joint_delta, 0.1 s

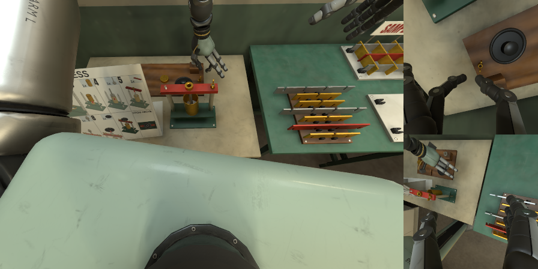R joints 151 53 -126 103 -71 45 -149, 516 -255 1145, 15 38 -91, 42 -86 -29, 126, tips 0 -75 145, 23 74 147, 0 74 147, -23 74 147. L joints 112 9 -129 74 -58 33 50, 622 75 869, -3 -6 -100, 30 95 -6, 15, tips 0 18 145, 23 -102 129, 0 -15 147, -23 -100 132. Torso joints 646. Base. Head 9 69. Camera 110 7 1347, 35 5 -93, 15 -99 0

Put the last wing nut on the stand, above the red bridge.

R501501500501499501500500 L457499506441489486453501t500500500i500500500m500500500r500497497 B500500500
